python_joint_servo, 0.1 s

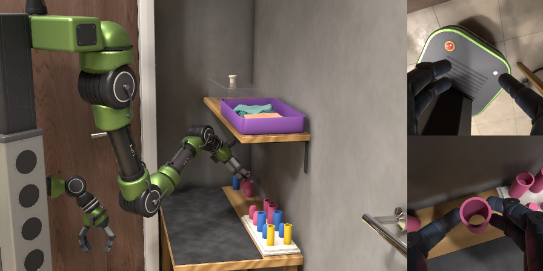R joints -3 13 106 -9 -63 131, 662 -288 883, 39 -59 -71, -82 -57 2, 27, tips 0 -22 145, 12 21 147, -12 23 146. L joints -34 -32 117 23 -52 142, 258 60 645, 0 0 -100, 45 -89 0, 56, tips 0 37 145, 12 -36 147, -12 -36 146. Torso joints 528. Base. Camera -873 -1267 1480, 77 59 -24, 61 -80 0
right.servo_j([-0.057, 0.220, 1.851, -0.154, -1.102, 2.287])
right.gripper.move(0.027)
right.move_thumb(0.000, -0.022, 0.145)
right.move_index(0.012, 0.021, 0.147)
right.move_middle(-0.012, 0.023, 0.146)
left.servo_j([-0.595, -0.552, 2.050, 0.406, -0.904, 2.478])
left.gripper.move(0.056)
left.move_thumb(0.000, 0.037, 0.145)
left.move_index(0.012, -0.036, 0.147)
left.move_middle(-0.012, -0.036, 0.146)
torso.move(0.528)
base.move(0.000, 0.000, 0.000)

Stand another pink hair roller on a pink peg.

right.servo_j([-0.033, 0.168, 1.912, -0.265, -1.114, 2.379])
right.gripper.move(0.012)
right.move_thumb(0.000, -0.014, 0.143)
right.move_index(0.012, 0.014, 0.145)
right.move_middle(-0.012, 0.016, 0.145)
